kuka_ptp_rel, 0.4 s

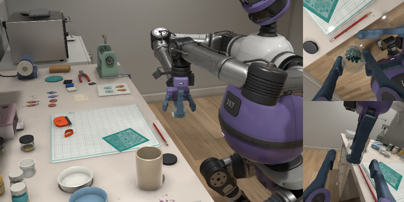R joints 94 30 -114 119 -50 -24 -44, 429 86 94, 31 95 -7, 95 -31 0, 86. L joints 104 32 -90 105 103 -95 56, 440 120 106, 0 1 -100, -31 -95 -1, 49. Torso joints 28. Camera 816 1085 570, -25 -88 -39, -96 28 0

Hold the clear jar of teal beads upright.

R: PTP_REL {A1 0.49, A2 -6.52, A3 0.00, A4 -5.16, A5 2.17, A6 -1.29, A7 0.73}
L: PTP_REL {A1 0.12, A2 -0.04, A3 0.07, A4 -0.07, A5 0.13, A6 -0.12, A7 0.00}
L: GRIP(38.3)
SET_torso({t1 -1.3})
